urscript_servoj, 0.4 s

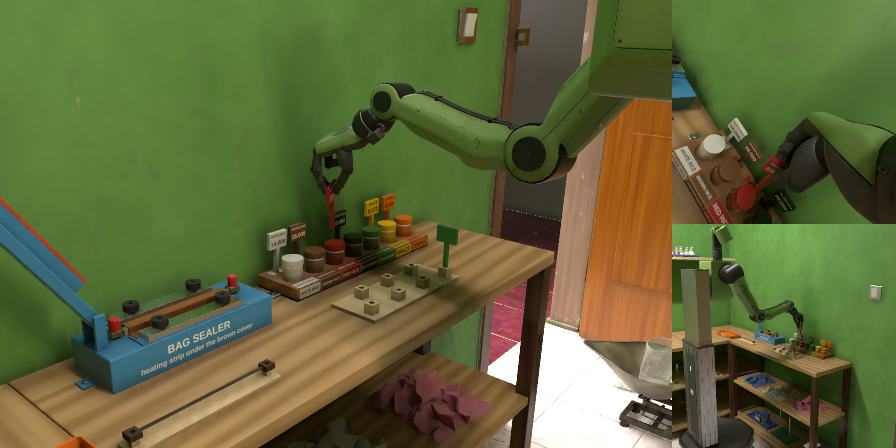R joints 30 -5 77 -60 -24, 674 -109 992, 20 -16 -97, 93 35 14, 4, tips 15 36 124, 23 55 125, 6 56 124, -10 43 56. Torso joints 854. Base. Camera -174 827 1320, 63 -71 -30, -74 -67 1
servoj([0.5174, -0.0927, 1.3410, -1.0541, -0.4140])
rq_move(245)
set_thumb([0.015, 0.036, 0.124])
set_index([0.023, 0.055, 0.125])
set_middle([0.006, 0.056, 0.124])
set_ring([-0.010, 0.043, 0.056])
set_torso([0.854])
set_base([0.000, 0.000, 0.0000])

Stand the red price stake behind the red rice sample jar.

servoj([0.4346, -0.0637, 1.3605, -0.7766, -0.1874])
rq_move(255)
set_thumb([0.016, 0.046, 0.121])
set_index([0.023, 0.050, 0.123])
set_middle([0.006, 0.052, 0.123])
